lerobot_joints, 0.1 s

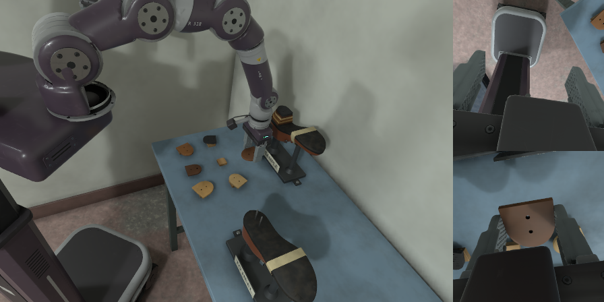R joints 43 67 17 71 1 25 -2, 398 -499 65, 1 0 -100, -67 -74 -1, 56. L joints -38 20 0 113 0 46 38, 349 -34 372, 0 0 -100, 0 -100 0, 94. Torso joints 811. Base. Camera -311 -615 730, 70 20 -69, 36 -93 9
{"right_j1.pos": 42.9, "right_j2.pos": 66.7, "right_j3.pos": 17.3, "right_j4.pos": 70.6, "right_j5.pos": 1.2, "right_j6.pos": 24.9, "right_j7.pos": -1.5, "right_grip.pos": 60, "left_j1.pos": -37.6, "left_j2.pos": 20.5, "left_j3.pos": 0.2, "left_j4.pos": 113.4, "left_j5.pos": 0.0, "left_j6.pos": 46.0, "left_j7.pos": 37.6, "left_grip.pos": 100, "t1.pos": 811.4, "forward.pos": 0.0, "left.pos": 0.0, "turn_left.pos": 0.0}

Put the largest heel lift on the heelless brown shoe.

{"right_j1.pos": 48.4, "right_j2.pos": 57.7, "right_j3.pos": 19.7, "right_j4.pos": 78.8, "right_j5.pos": 0.9, "right_j6.pos": 23.8, "right_j7.pos": 5.2, "right_grip.pos": 48, "left_j1.pos": -37.6, "left_j2.pos": 20.5, "left_j3.pos": 0.2, "left_j4.pos": 113.4, "left_j5.pos": 0.0, "left_j6.pos": 46.0, "left_j7.pos": 37.6, "left_grip.pos": 100, "t1.pos": 811.3, "forward.pos": 0.1, "left.pos": -0.1, "turn_left.pos": 0.0}
